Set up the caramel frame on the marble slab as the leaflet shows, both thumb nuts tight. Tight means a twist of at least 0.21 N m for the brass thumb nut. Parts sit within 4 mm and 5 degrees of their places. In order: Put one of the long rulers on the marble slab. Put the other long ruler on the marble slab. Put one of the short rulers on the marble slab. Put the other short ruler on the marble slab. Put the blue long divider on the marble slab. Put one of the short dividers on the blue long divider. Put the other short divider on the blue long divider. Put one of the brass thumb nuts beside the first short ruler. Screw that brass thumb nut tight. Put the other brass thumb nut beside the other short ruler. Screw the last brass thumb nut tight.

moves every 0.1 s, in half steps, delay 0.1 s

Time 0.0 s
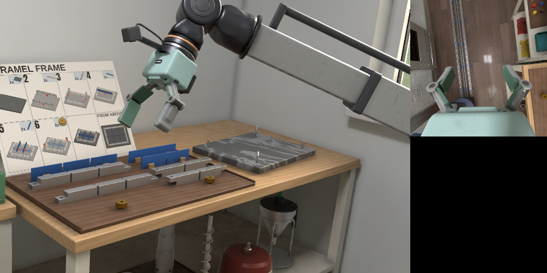C515 R476560476467582453437518575096e518522503

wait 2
R502500502
B500501500
R503500504 B500502500
R503500504 B500503500
R505500505 B500503500
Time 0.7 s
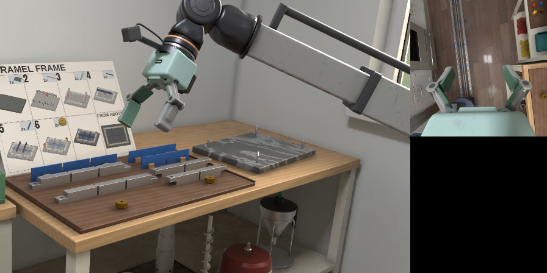C515 R476560476467582453437518575096e518522503

R505500505 B500504500
R507500507 B500504500
R507500507 B500505500
R511500509 B500505500
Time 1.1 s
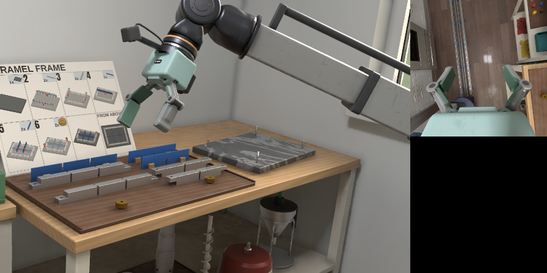C515 R475560476467582453437518575096e518522503

R511500509 B500506500
R511502511 B500506500
R512500514 B500507500
R512500514 B500508500
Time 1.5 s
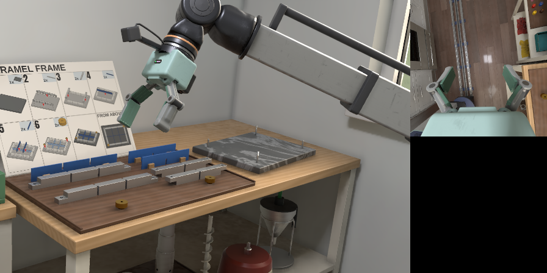C515 R475560476467582453437518575096e518522503

R514500514 B500509500
R514500514 B500509500
R516500516 B500509500
R518500518 B500509500
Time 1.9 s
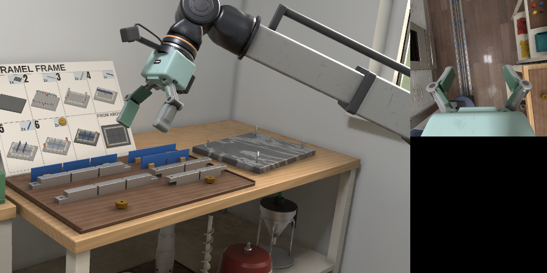C515 R475560475467582453437518575096e517522502

R518500518 B500510500
R520500519 B500511500
R520500519 B500512500
R520500520 B500512500
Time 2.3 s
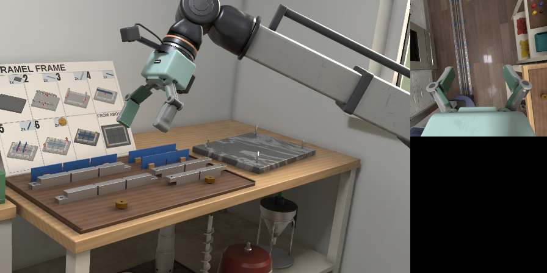C515 R475560475467582453437518575096e517522502

R522500521 B500512500
R523500523 B500512500
R523500523 B500513500
R523500525 B500514500
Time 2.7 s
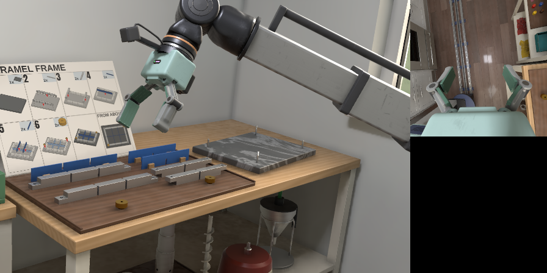C515 R475560475467582453437518575096e517522501

R523500525 B499514500
R525500525 B499514500
R527500525 B500514500
R525502527 B501515500
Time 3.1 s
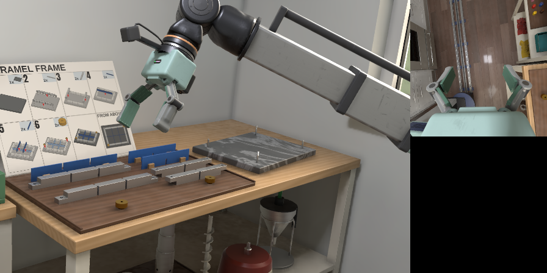C515 R475559475467582453437518575096e517522501

R527500525 B500515500
R529500528 B499516500
R531500528 B500516500
R529502530 B500516500
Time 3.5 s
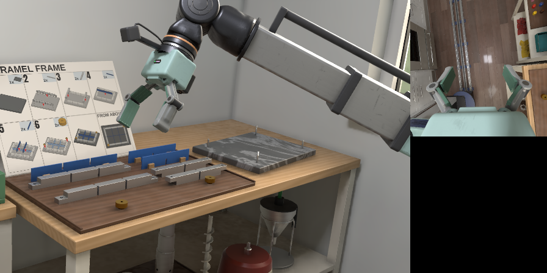C515 R475560475467582453437518575096e517523500

R529500530 B500516500
R531498528 B500517501
R529500530 B500518501
R531500530 B500518500
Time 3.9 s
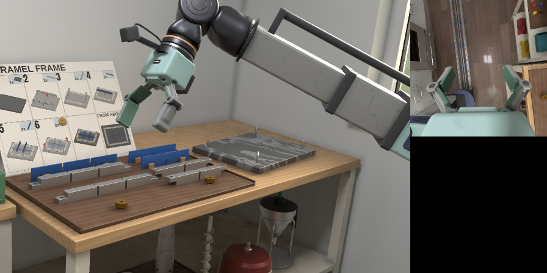C515 R475560475467582452436518575096e516523499

R530500532 B500517500
R530500532 B500517500
R533500530 B500518500
R532500532 B500518500
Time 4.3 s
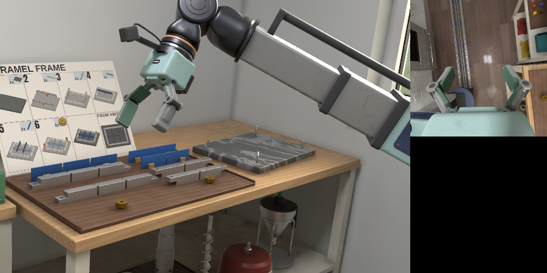C515 R475560475467582452437518575096e516523498

R532500532 B500518500
R532500532 B500518500
R532500532 B500518500
R532502532 B500518500
